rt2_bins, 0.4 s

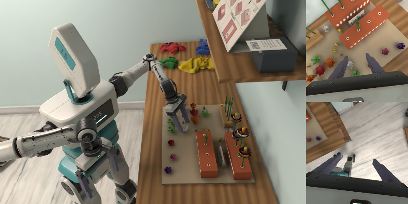R 384 -217 340, 0 0 -100, 0 -100 0, 128. L 368 387 130, 35 5 -93, 7 -100 -3, 69. Base. Camera 945 -559 1164, -50 61 -61, 80 59 -8

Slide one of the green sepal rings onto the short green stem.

0 128 128 128 128 128 128 0 72 139 112 123 161 89 117 128 128 128
